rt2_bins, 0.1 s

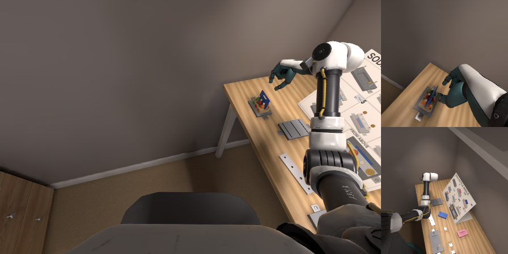R 581 -339 151, 1 22 -97, 94 34 8, 13, tips 15 27 124, 15 66 126, 6 43 74, -10 40 66, -22 39 59. Base. Camera 65 -4 615, 55 1 -84, 1 -100 0

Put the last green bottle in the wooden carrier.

1 128 128 128 128 128 128 218 128 128 128 128 128 128 128 128 128 128 128 128 128 128 128 128 128 128
